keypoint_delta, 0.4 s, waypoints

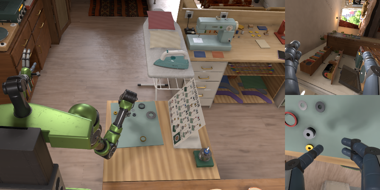R -30 1353 1150, 0 100 -1, 39 -1 -92, 38, tips 0 -28 145, 12 27 147, -12 27 146. L -628 1028 1281, 2 -32 95, 1 95 32, 126, tips 0 75 145, 12 -74 147, -12 -74 147. Base. Camera 2203, 5 71 70, 100 -7 0

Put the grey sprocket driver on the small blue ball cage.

R485546574488499501509500502t500500500i500500500m500500500 L500500500500500500500500500 B500500500
